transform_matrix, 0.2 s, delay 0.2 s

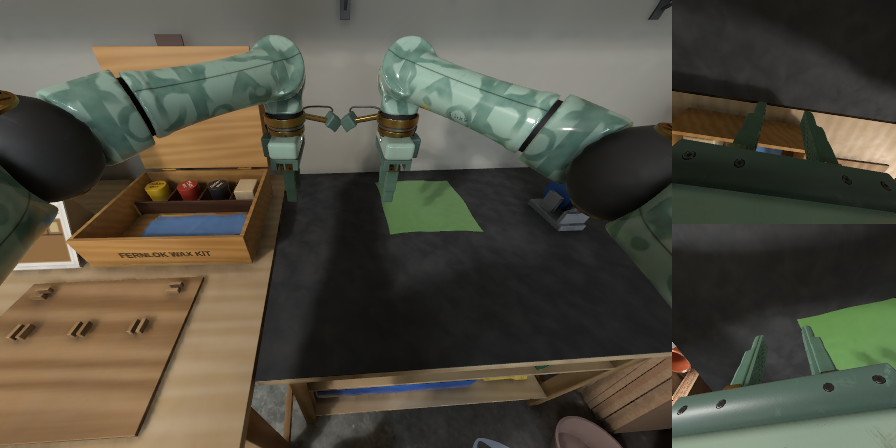R 638 -103 157, 0 0 -100, 100 1 0, 43. L 638 90 157, 0 1 -100, -100 0 0, 43. Base. Head 0 42. Camera 215 1 437, 74 0 -67, 0 -100 0
right matrix: -0.006 1.000 -0.001 0.638 1.000 0.006 0.002 -0.103 0.002 -0.001 -1.000 0.157; gripper: 0.043
left matrix: -0.003 -1.000 0.002 0.638 -1.000 0.003 0.011 0.090 -0.011 -0.001 -1.000 0.157; gripper: 0.043
base: 0.000 0.000 0.000
head: 0.002 0.732

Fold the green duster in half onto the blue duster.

right matrix: -0.006 1.000 -0.001 0.638 1.000 0.006 0.003 -0.104 0.003 -0.001 -1.000 0.157
left matrix: -0.003 -1.000 0.001 0.638 -1.000 0.003 0.012 0.090 -0.012 -0.001 -1.000 0.157
base: 0.023 -0.032 -0.025
